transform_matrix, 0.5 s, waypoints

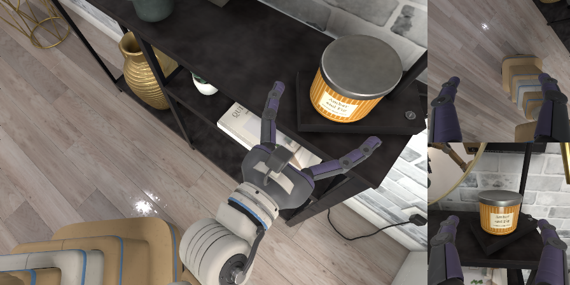R 263 -645 909, 72 -69 -6, -69 -72 0, 126, tips 0 -75 146, 0 74 146. L 458 279 1013, -3 0 -100, 0 -100 0, 126, tips 0 75 146, 0 -74 147. Camera 95 -514 1253, 39 6 -92, -7 -99 -10
right matrix: 0.045 -0.692 0.721 0.263 -0.044 -0.722 -0.690 -0.645 0.998 -0.001 -0.063 0.909; gripper: 0.126; thumb: 0.000 -0.075 0.146; index: 0.000 0.074 0.146
left matrix: 0.999 -0.002 -0.033 0.458 -0.001 -1.000 0.002 0.279 -0.033 -0.002 -0.999 1.013; gripper: 0.126; thumb: 0.000 0.075 0.146; index: 0.000 -0.074 0.147

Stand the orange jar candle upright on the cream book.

right matrix: 0.044 -0.692 0.720 0.326 -0.045 -0.722 -0.691 -0.705 0.998 -0.002 -0.063 0.898; index: 0.000 0.074 0.147
left matrix: 0.999 -0.002 -0.033 0.459 -0.002 -1.000 0.003 0.279 -0.033 -0.003 -0.999 1.013
